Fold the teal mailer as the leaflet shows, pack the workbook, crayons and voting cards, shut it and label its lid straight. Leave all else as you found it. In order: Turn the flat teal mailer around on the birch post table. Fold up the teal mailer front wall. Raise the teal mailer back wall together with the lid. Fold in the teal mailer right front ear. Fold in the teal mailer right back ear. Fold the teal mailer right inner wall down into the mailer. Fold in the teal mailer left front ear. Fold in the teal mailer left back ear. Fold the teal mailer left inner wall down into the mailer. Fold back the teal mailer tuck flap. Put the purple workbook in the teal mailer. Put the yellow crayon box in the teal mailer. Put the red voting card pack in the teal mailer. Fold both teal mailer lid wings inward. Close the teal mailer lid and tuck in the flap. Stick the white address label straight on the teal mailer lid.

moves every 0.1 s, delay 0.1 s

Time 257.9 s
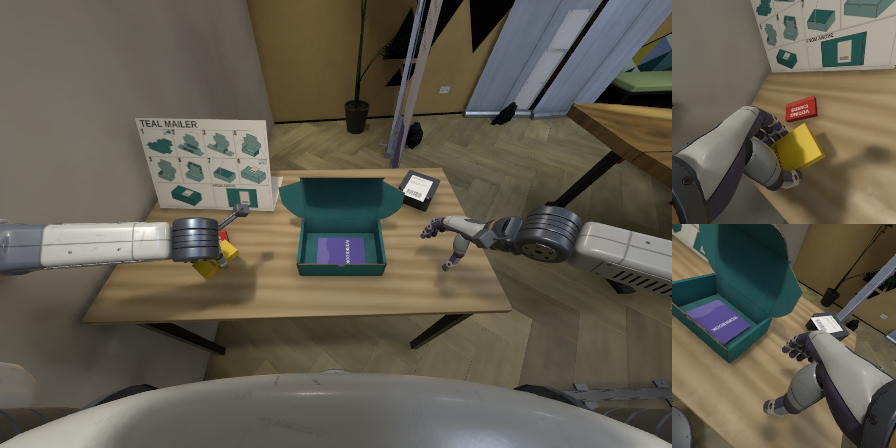C552 R562615328475597494474499597080t515499624i521595625m504594625r488595622l472596606e640548252 L422623329498600502578503437051t515493624i521428625m504427625r487428622l472430609e369549284 E500552

L549498516500514500500e530499539
L549499516500514500500e532499537
L549499514500514500500e534499534
L551499513500514500500e534502531
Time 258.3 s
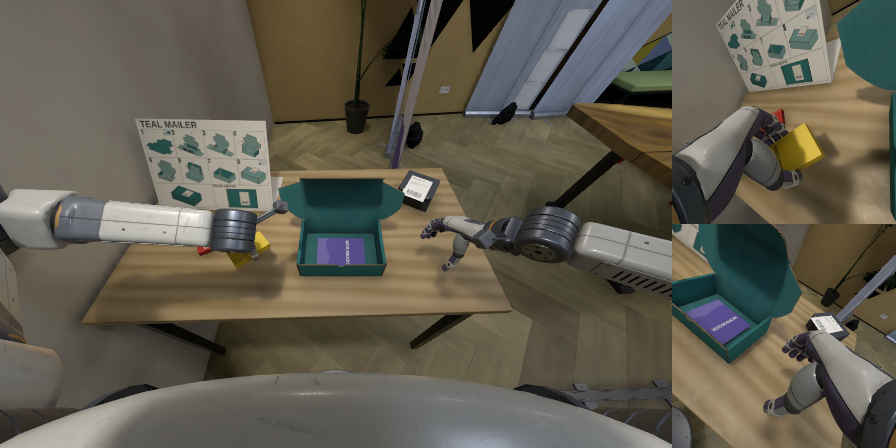C552 R562616328475596494474500597080t515499624i521595625m504594625r488595622l472596606e639548252 L446622337498600502561503421051t515493624i521428625m504427625r487428622l472430609e386549304 E500552

L551499510500514499500e535503527
L551501507500514499500e536502525
L551500505500514500500e537502523
L552500505500514500500e538502521
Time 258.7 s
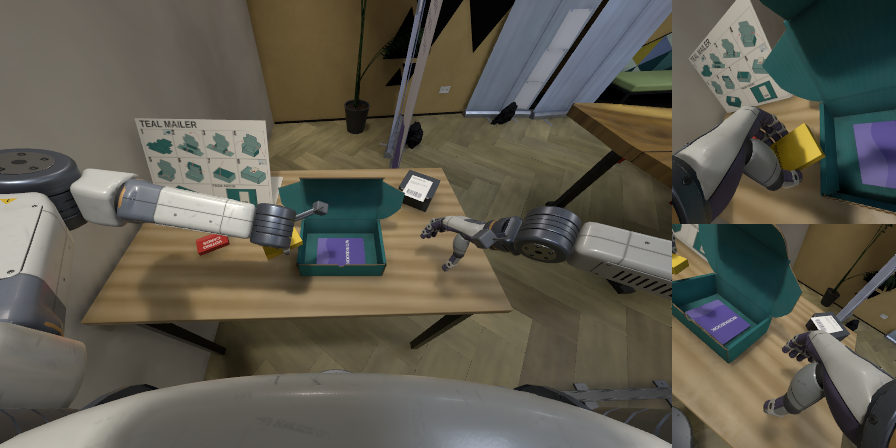C552 R562615328475597494474500597080t515499624i521595625m504594625r488595622l472596606e639548252 L467622341499600502544503410051t515493624i521428625m504427625r487428622l472430609e402550315 E500552

L552501505500514499500e538502518
L552500505500514499500e538503515
Re500500500 L551499504501514500500e538501513
L551501504501514500500e539500512
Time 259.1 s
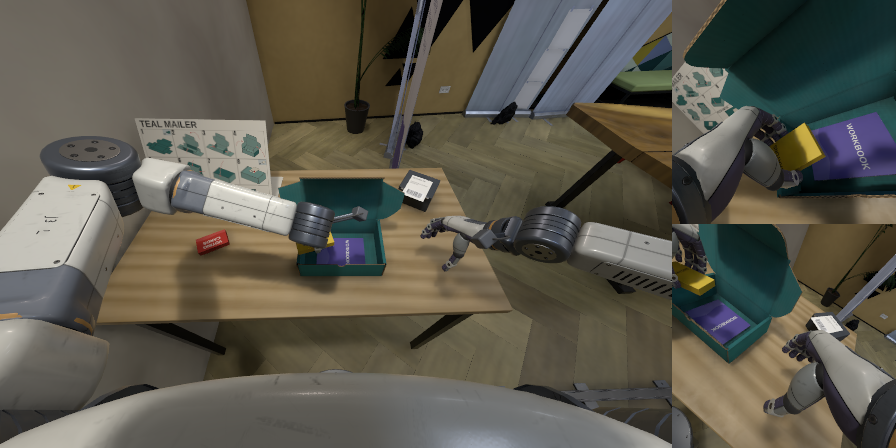C552 R562616328474596494474500597080t515499624i521595625m504594625r488595622l472596606e639548252 L490622343499600502524502403051t515493624i521428625m504427625r487428622l472430609e418552322 E500552

Re500502499 L551501504500514500500e538501510
L550499505500513499500e536502506
Re500498501 L541500503500511499500e529502504
L529500502500508499500e522503502
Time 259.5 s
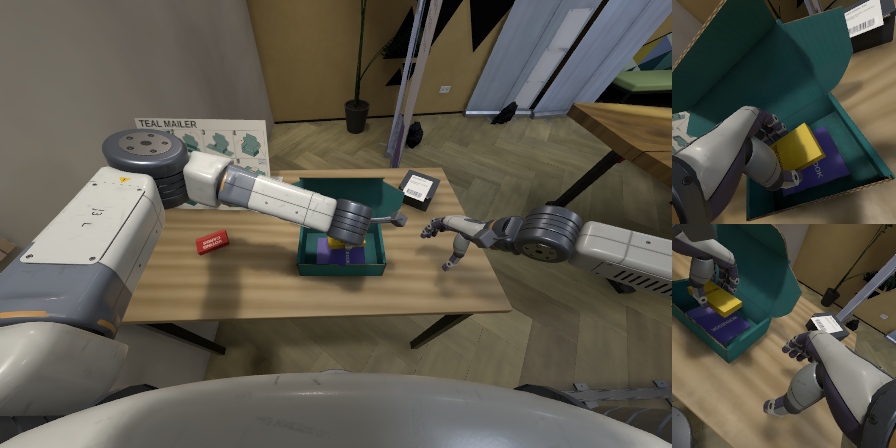C552 R562616328474596494474500597080t515499624i521595625m504594625r488595622l472596606e639548252 L511623344500600503504503400051t515493624i521428625m504427625r487428622l472430609e434552325 E500552

L514500501e510501501
L504499501
hold
hold
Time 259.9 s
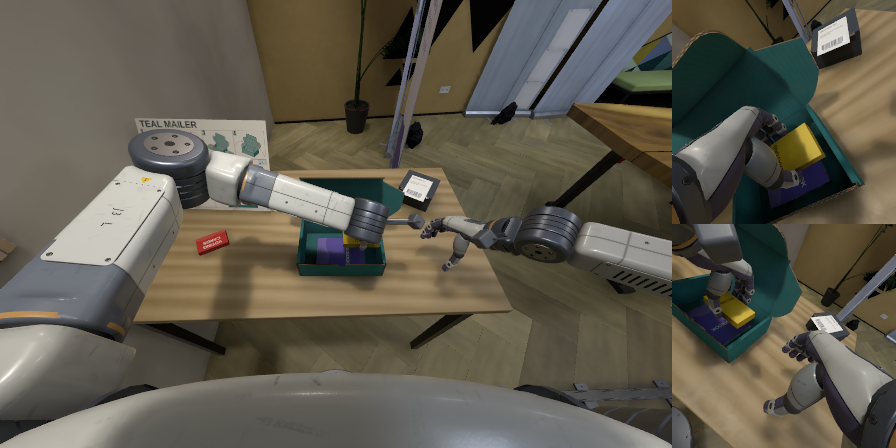C552 R562615328474596494474500597080t515499624i521595625m504594625r488595622l472596606e639548252 L517622345500600502499502400051t515493624i521428625m504427625r487428622l472430609e437551326 E500552

hold
hold
L500508500500501500500
L500516500
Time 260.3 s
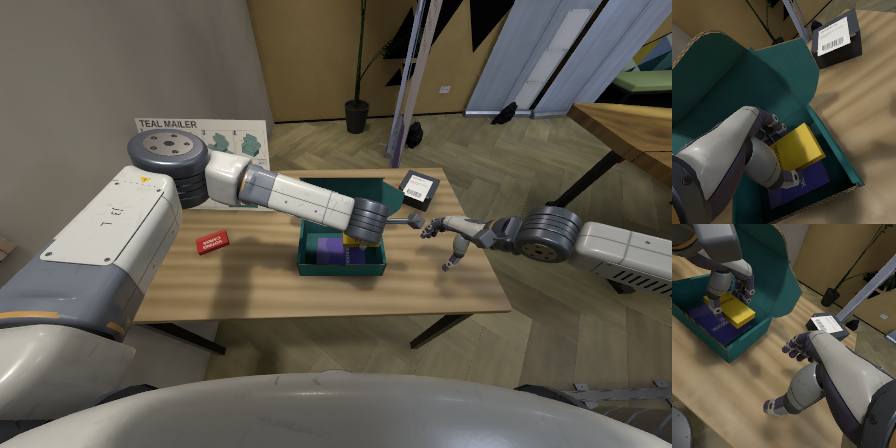C552 R562615328474596494474499597080t515499624i521595625m504594625r488595622l472596606e639548252 L517622345500600503499503400051t515493624i521428625m504427625r487428622l472430609e436551326 E500552

L500524500500501500500
L500529500
L500531499e505517498
L500529500e505515498
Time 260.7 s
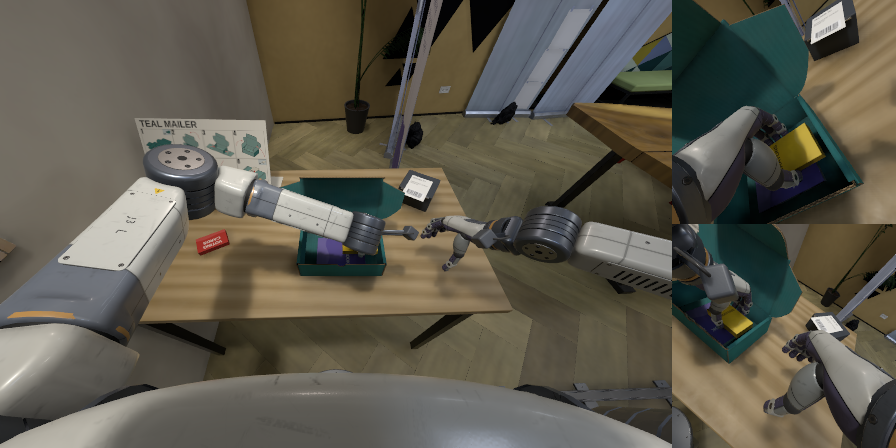C552 R562615328475596494474500597080t515499624i521595625m504594625r488595622l472596606e639548252 L517633345500600502498502400051t515493624i521428625m504427625r487428622l472430609e437557325 E500552

L499522500e504512498
L499513500
L500507500
L500505500
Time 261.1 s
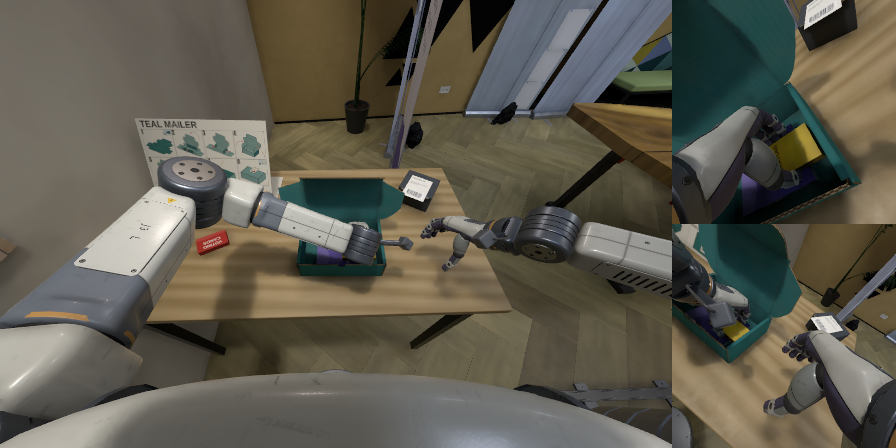C552 R562616328474596494474500597080t515499624i521595625m504594625r488595622l472596606e639548252 L517642345500600503498503400051t515493624i521428625m504427625r487428622l472430609e439563324 E500552

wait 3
Lt499493500i500503499m500501500r500502500
Lt499500500i500501500m500501500r500501500
Lt500502500i500498500m500498500r500498500l500498500
Lt500504500i500496500m500496500r500495500l500495500
Lt500508500i500483500m500484500r500486500l500484500
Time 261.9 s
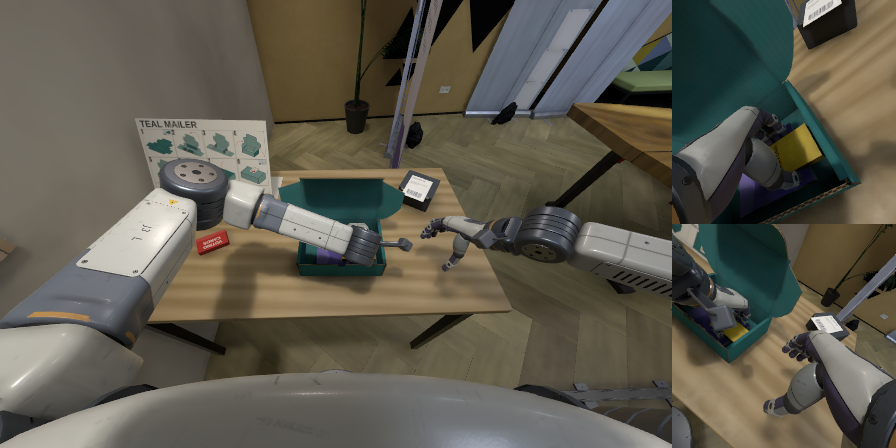C552 R562616328474596494474500597080t515499624i521595625m504594625r488595622l472596606e639548252 L517642345500600503498503400053t515495624i521427625m504427625r487427622l472430609e439564324 E500552

Lt500510500i500481500m500483500r500485500l499479499
Lt500504500m500486500r500486499l501484498
Lt500497500r500491499
Li500499500l501496499
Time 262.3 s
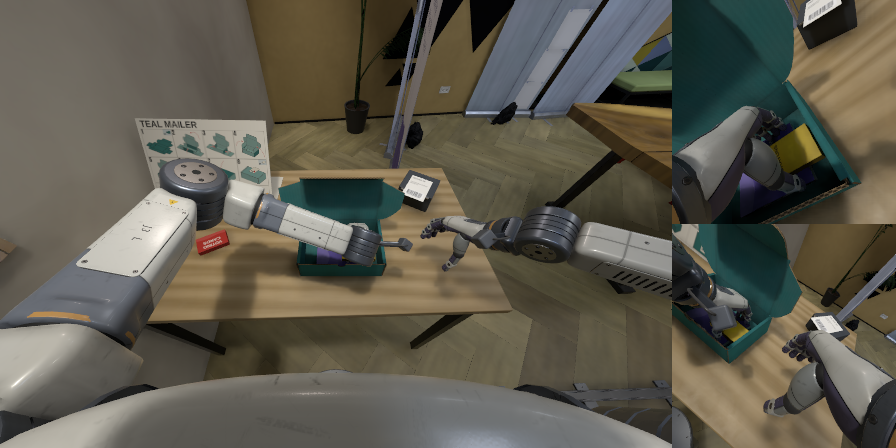C552 R562616328474596494474500597080t515499624i521595625m504594625r488595622l472596606e639548252 L517642345500600503498503400081t515504624i521407626m504408626r487409622l472408608e439564324 E500552

Lr500498500l500498500
L500497500l500499500
L500492500
L500482500
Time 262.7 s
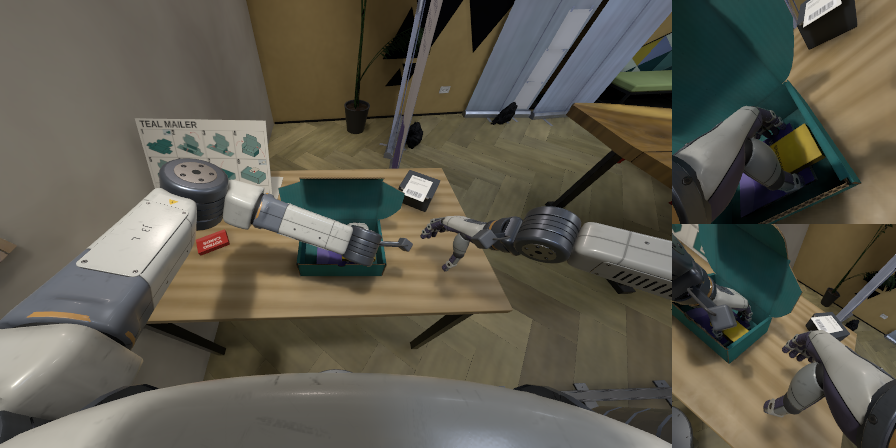C552 R562616328474596494474500597080t515499624i521595625m504594625r488595622l472596606e639548252 L517642345500600503498503400077t515499624i521407626m504407626r487406622l472406607e439563324 E500552

L500471500e497482503
L500461500e496476503
L500456500e494472503
L500465500
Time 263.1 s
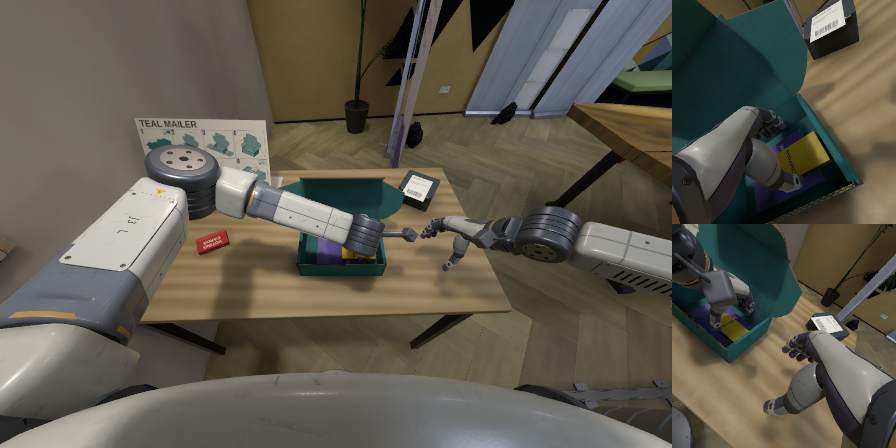C552 R562616328474596494474500597080t515499624i521595625m504594625r488595622l472596606e639548252 L517628345500600503498503400077t515499624i521407626m504407626r487406622l473406608e436554325 E500552

L500483499
hold
hold
hold
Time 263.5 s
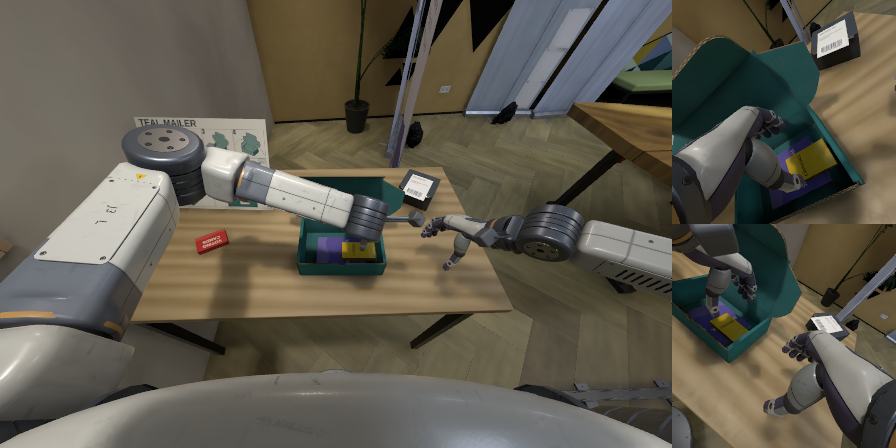C552 R562614328474596494474500597080t515499624i521595625m504594625r488595622l472596606e639548252 L517620345500600503498503400077t515499624i521407626m504407626r487406622l473406608e436550326 E500552

hold
hold
L500501500
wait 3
L490494499500499500500t500501500i500499500m500498500r500499500l500498499
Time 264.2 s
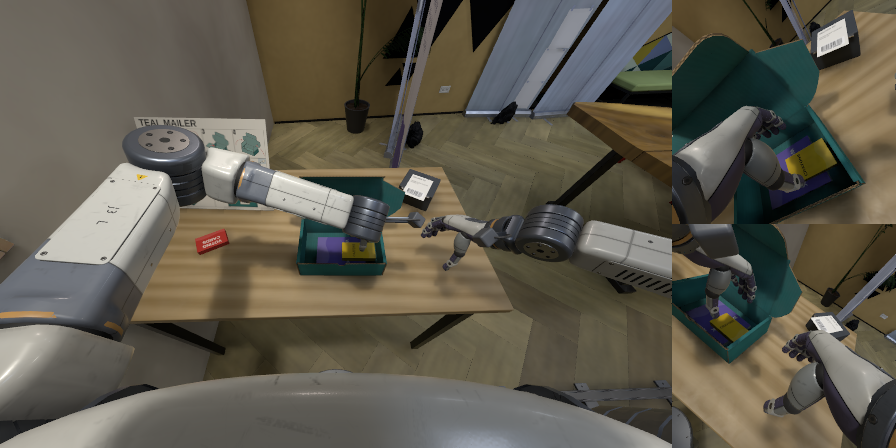C552 R562614328474596494474500597080t515499624i521595625m504594625r488595622l472596606e639548252 L517620345500600503498503400077t515499624i521407626m504407626r487406622l473406608e436550326 E500552

L478490498500497500500
L463491497500496500500
L453496496500495500500e460493492
L448498496500494500500e457491489
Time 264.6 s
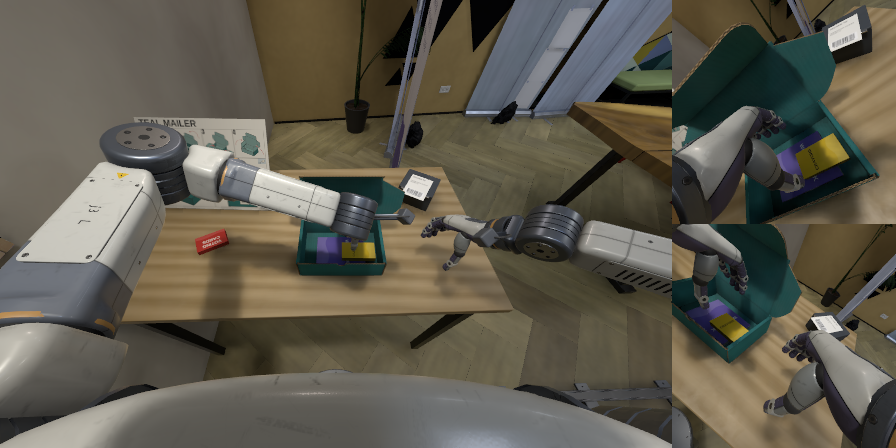C552 R562615328474596494474499597080t515499624i521595625m504594625r488595622l472596606e639548252 L508617344500600503502503400080t515500624i521406626m504406626r487405622l473407608e428548325 E500552

L449498495500494500500
L449498495500494500500
L449498496500494501500e455497480
L449498496500494501500e459494477
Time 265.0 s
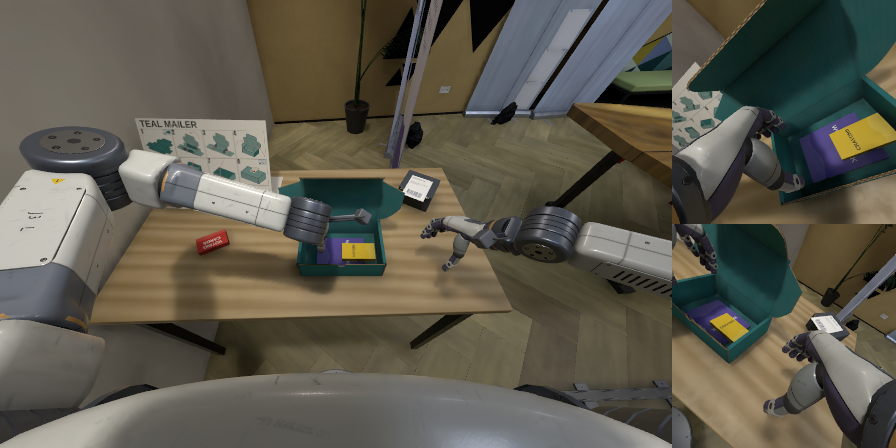C552 R562615328474596494474499597080t515499624i521595625m504594625r488595622l472596606e639548252 L483617342500600503512503401080t515500624i521406626m504405626r487405622l473407608e403546316 E500552

L449499496499493500500e458495473
L449500498499493500500e459496470
L449500502500494500500e460498466
L449502507500494500500e464499465
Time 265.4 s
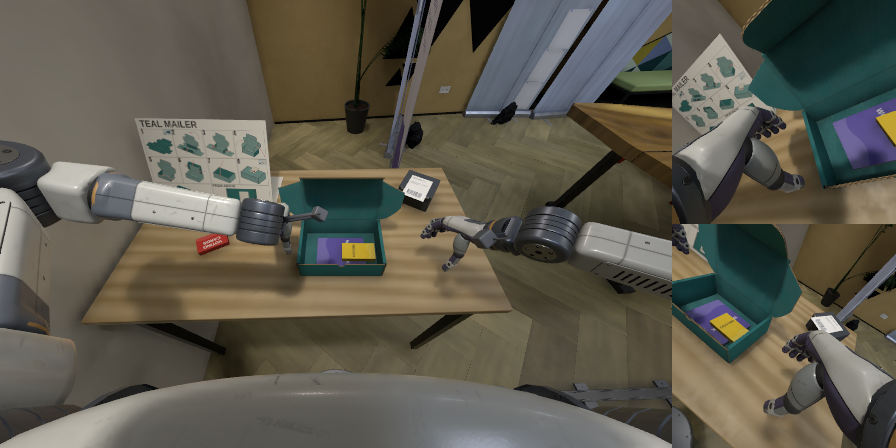C552 R562616328474596494474499597080t515499624i521595625m504594625r488595622l472596606e639548252 L464617341500600502520502402080t515500624i521406626m504405626r487405622l473407608e389545307 E500552

L450504510500494501500e468499466
L450504512500494501500e472500466
L451505512500494500500e476500467
L450505513500494500500e479499468
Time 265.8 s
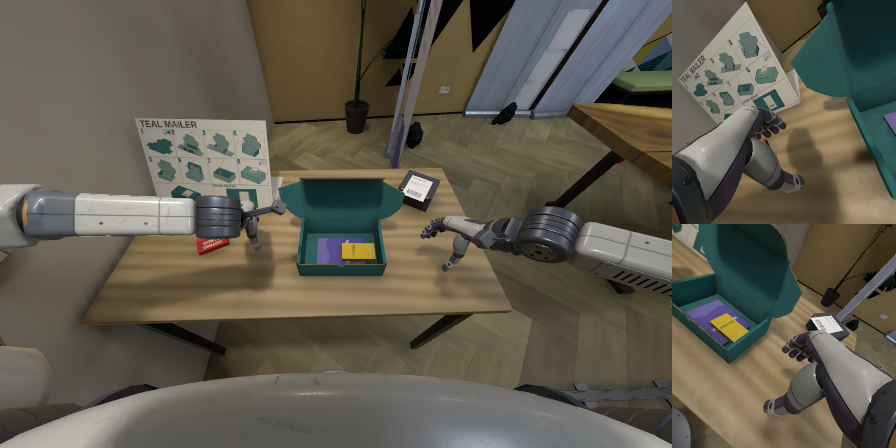C552 R562615328474596494474499597080t515499624i521595625m504594625r488595622l472596606e639548252 L442618345499600503529503404080t515500624i521406626m504405626r487405622l473407608e375545292 E500552

L450506513500494500500
L452510512500494500500
L453516511500493500500
L454521512501493500500
